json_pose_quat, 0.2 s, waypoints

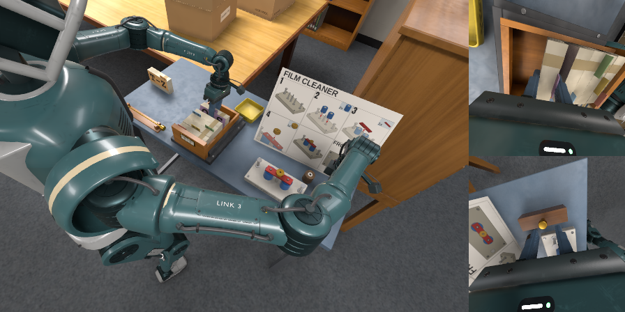R 548 -442 112, -2 -1 -100, -97 -26 3, 33. L 470 53 91, -24 -7 -97, -93 -26 25, 28. Base. Camera 74 -459 771, 40 38 -83, 76 -65 7
{"right": {"position": [0.548, -0.442, 0.112], "rotation": [0.012, 0.793, -0.609, -0.005], "gripper": 0.033}, "left": {"position": [0.470, 0.053, 0.091], "rotation": [0.102, 0.791, -0.599, -0.073], "gripper": 0.028}, "base": [0.000, 0.000, 0.000]}

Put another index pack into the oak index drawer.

{"left": {"position": [0.469, 0.053, 0.091], "gripper": 0.043}}
